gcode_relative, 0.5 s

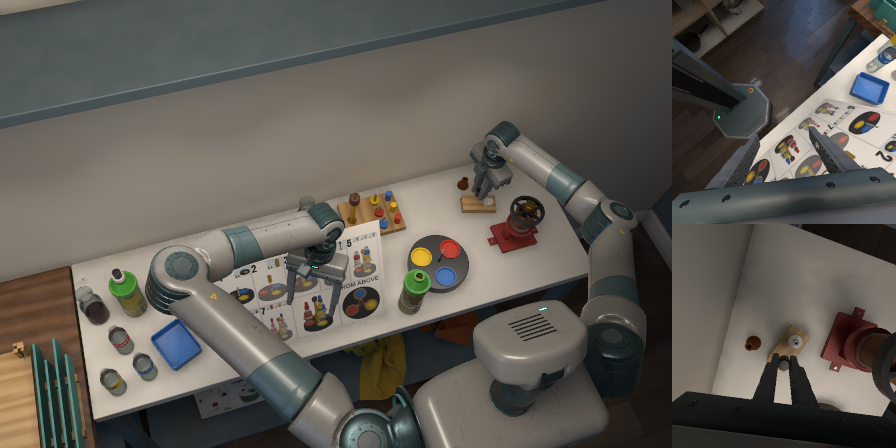R 702 -374 74, 0 0 -100, -99 -17 0, 19. L 455 211 230, -26 17 -95, 55 83 0, 90. Base. Camera -111 404 1678, 45 -19 -87, -31 -95 4

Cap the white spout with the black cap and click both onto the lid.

T1 G91 G1 X-6.4 Y-29.4 Z-3.4 A0.0 B0.0 C0.0 S0.0
T2 G91 G1 X-0.1 Y-0.4 Z0.1
